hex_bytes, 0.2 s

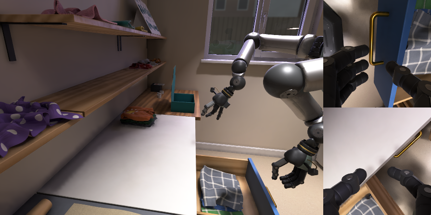R 257 371 996, -60 79 11, 66 41 63, 30, tips 0 -25 145, 23 103 129, 0 23 147, -23 103 129. L 491 507 633, -36 93 8, -91 -37 17, 24, tips 0 22 145, 23 -20 146, 0 -20 146, -23 -20 146. Base. Camera 1268, 1 32 95, 100 -2 0

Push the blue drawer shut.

8A982081484A85F73BC398008008008008008008008008008008008007ED7A28D67BA7FF801CE0800800800800800800800800800800800800800800800
